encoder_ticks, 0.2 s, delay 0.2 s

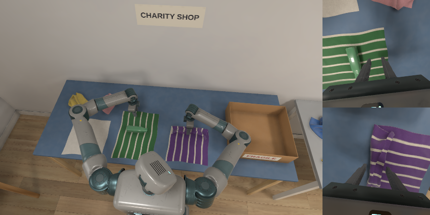R joints 69 38 -77 105 73 -94 -25, 583 -187 878, 0 0 -100, -100 0 0, 74. L joints 89 39 -98 95 85 -79 -33, 657 224 921, 6 0 -100, 100 0 6, 39. Torso joints 733. Base. Camera -100 -79 2245, 53 7 -85, 11 -99 -2
2828,2477,1177,3244,2884,975,1763,74,3057,2489,932,3128,3015,1147,1674,39,733,0,0,2048

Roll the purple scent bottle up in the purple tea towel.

2815,2475,1171,3235,2871,987,1758,71,3053,2508,917,3029,3052,1152,1553,39,730,0,0,2048
